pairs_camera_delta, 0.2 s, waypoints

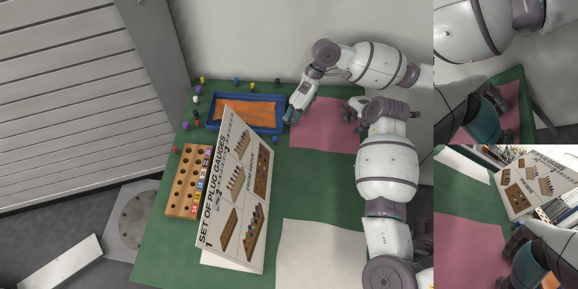R 314 -107 1113, 10 50 86, -71 64 -29, 44, tips 21 26 153, 30 90 154, 6 90 154. L 500 -74 1063, 9 52 85, 14 84 -53, 35, tips 22 -32 152, 29 -87 154, 6 -88 153. Base. Camera 945, -14 -52 -84

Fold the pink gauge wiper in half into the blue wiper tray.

R: position x=+0 y=+0 z=+1 grip=+1 thumb thumb_x=+0 thumb_y=+0 thumb_z=+0 index index_x=+0 index_y=+0 index_z=+0 middle middle_x=+0 middle_y=+0 middle_z=+0 | L: position x=+0 y=+2 z=+3 grip=-2 thumb thumb_x=+0 thumb_y=+0 thumb_z=+1 index index_x=+0 index_y=+2 index_z=+0 middle middle_x=+0 middle_y=+0 middle_z=+0 | base forward=+0 left=+0 turn_left=+0.0
